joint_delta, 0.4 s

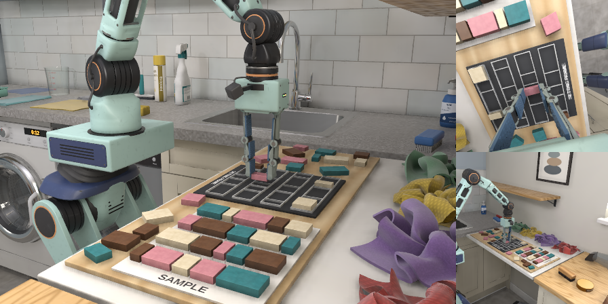R joints 18 22 12 109 -6 48 -93, 478 -66 56, 0 0 -100, -100 1 0, 35. Torso joints 347. Base. Camera 827 -864 325, -45 85 -26, 88 47 0

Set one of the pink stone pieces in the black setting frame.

R494511497498494495507494 B500500500
